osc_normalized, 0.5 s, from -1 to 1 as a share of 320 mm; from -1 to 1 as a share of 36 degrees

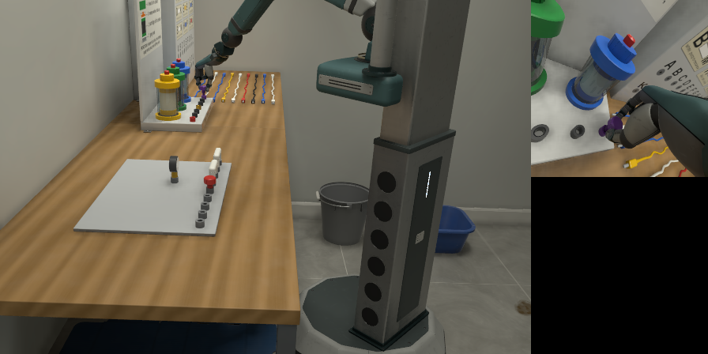R 757 92 76, 7 0 -100, 99 12 7, 11, tips 16 30 124, 16 66 125, 7 45 63. Base. Camera -827 1379 518, 65 -67 -37, -71 -70 3

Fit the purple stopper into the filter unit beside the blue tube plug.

[-0.003, 0.000, 0.019, -0.013, 0.011, 0.016, 1.00, 0.000, 0.000, 0.000, 0.000, 0.000, 0.000, 0.000, 0.000, 0.000, 0.000, 0.000, 0.000]
